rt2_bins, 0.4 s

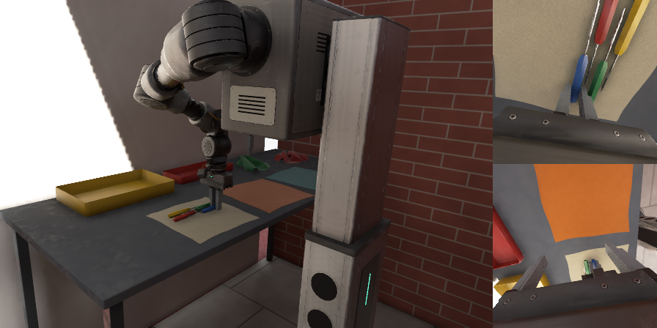R 429 -222 182, 0 0 -100, -100 0 0, 110. L 381 -69 16, -1 -1 -100, 100 0 -1, 16. Base. Camera -392 718 448, 62 -75 -25, -76 -64 4

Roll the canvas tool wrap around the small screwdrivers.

0 128 128 128 128 128 128 0 128 128 128 128 128 128 184 128 128 128
